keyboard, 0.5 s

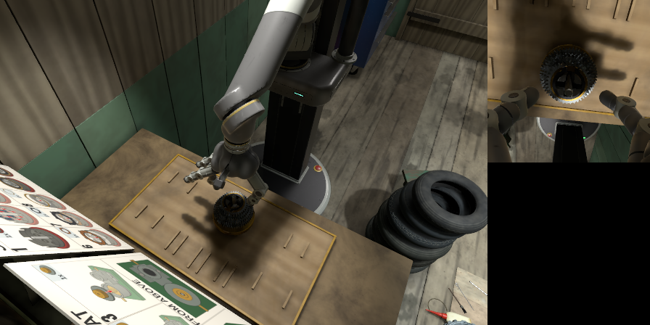R -13 719 488, -4 100 -5, -90 -2 44, 81, tips 0 -52 174, 30 125 157, 0 53 177, -30 125 157. Camera 861, 1 77 63, 100 -2 0

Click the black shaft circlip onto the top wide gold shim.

> d8 r57 w25 k19 j9 z29 thumb 0 -6 1 middle 0 5 0
